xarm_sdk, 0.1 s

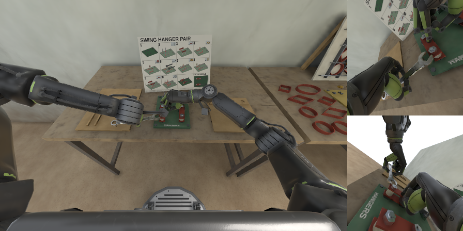R 491 46 44, 2 62 -79, 1 79 62, 0, tips 21 44 80, 17 47 124, 6 44 75, -10 40 66, -22 38 60. L 424 165 35, 2 21 -98, -98 -16 -6, 4, tips 20 -32 107, 18 -58 107, 7 -45 62, -10 -43 56, -22 -42 50. Base. Head 0 50. Camera 97 0 463, 64 0 -76, 0 -100 0
right.set_servo_cartesian([491.0, 46.4, 44.5, 141.8, 0.7, 179.0])
right.set_gripper_position(0)
right.move_thumb(20.8, 43.8, 80.3)
right.move_index(17.3, 47.3, 124.3)
right.move_middle(6.3, 43.5, 74.7)
right.move_ring(-9.9, 40.2, 66.0)
right.move_little(-22.3, 38.3, 60.0)
left.set_servo_cartesian([423.8, 165.2, 35.4, -176.5, 11.8, -79.8])
left.set_gripper_position(38)
left.move_thumb(19.7, -32.4, 106.9)
left.move_index(18.4, -58.0, 107.1)
left.move_middle(6.7, -45.2, 62.4)
left.move_ring(-9.8, -42.9, 55.7)
left.move_little(-22.3, -41.7, 50.5)
base.move(0.0, 0.0, 0.0)
head.move(0.0, 49.9)

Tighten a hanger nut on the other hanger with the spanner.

right.set_servo_cartesian([490.6, 45.9, 32.8, 142.7, 0.5, 179.1])
right.move_thumb(20.8, 43.9, 80.2)
right.move_index(18.3, 40.9, 122.1)
right.move_middle(6.2, 43.0, 75.1)
right.move_ring(-10.0, 40.2, 65.8)
right.move_little(-22.3, 38.3, 59.9)
left.set_servo_cartesian([416.9, 162.3, 33.5, -176.5, 11.8, -74.8])
left.set_gripper_position(0)
left.move_thumb(21.0, -55.1, 92.1)
left.move_index(23.3, -37.4, 91.9)
left.move_middle(6.7, -45.2, 62.3)
left.move_ring(-9.9, -43.1, 55.6)
left.move_little(-22.1, -41.7, 50.4)
base.move(0.0, -0.1, 0.0)
